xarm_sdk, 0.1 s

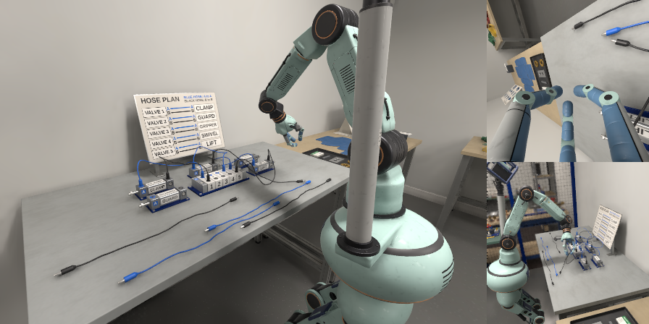R 383 -189 1029, -14 -67 -73, 63 50 -59, 21, tips 0 -18 146, 16 10 147, -16 9 147. Base. Camera -245 703 1321, 69 -63 -36, -66 -75 3
arm.set_servo_cartesian([383.4, -189.5, 1028.9, -141.3, 20.6, 144.3])
arm.set_gripper_position(126)
arm.move_thumb(0.0, -18.2, 146.4)
arm.move_index(16.4, 9.5, 146.8)
arm.move_middle(-16.0, 9.1, 146.6)
base.move(0.0, 0.0, 0.0)

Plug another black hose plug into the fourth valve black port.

arm.set_servo_cartesian([382.8, -187.7, 1029.6, -141.2, 20.7, 144.3])
arm.set_gripper_position(124)
arm.move_thumb(0.0, -18.9, 146.4)
arm.move_index(16.4, 9.6, 146.4)
arm.move_middle(-16.2, 9.3, 146.6)
base.move(-7.4, 22.5, -0.1)
